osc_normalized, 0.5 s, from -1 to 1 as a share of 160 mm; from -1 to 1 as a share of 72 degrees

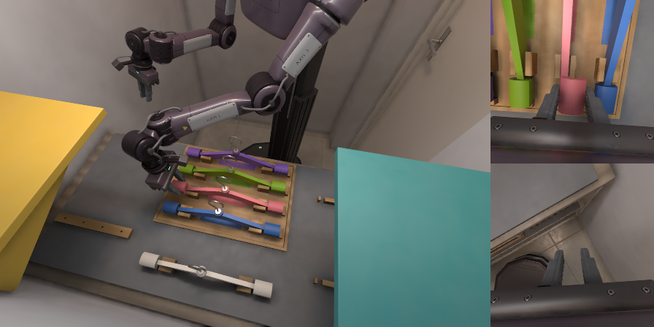R 505 -232 1004, 28 0 -96, 30 -95 9, 24. L 575 173 954, -15 15 -98, 75 67 -1, 35. Base. Camera 586 565 1595, -31 -44 -84, -82 58 -1

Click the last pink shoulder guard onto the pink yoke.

[0.000, -0.002, -0.001, 0.000, 0.000, 0.000, 0.57, -0.013, -0.125, -0.095, 0.005, -0.006, 0.001, 0.54, 0.000, 0.000, 0.000]
